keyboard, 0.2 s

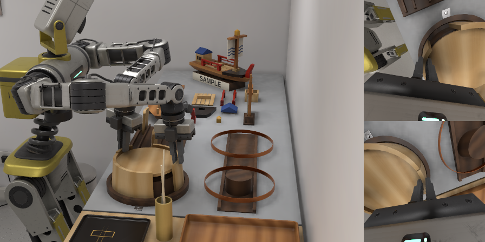R -15 706 1457, 9 100 -2, 95 -10 -30, 9. L -187 705 1548, -7 100 6, 78 9 -62, 9. Base. Camera 811, 0 37 93, 100 1 0

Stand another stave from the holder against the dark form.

R> f3 x9 L> f3 x9
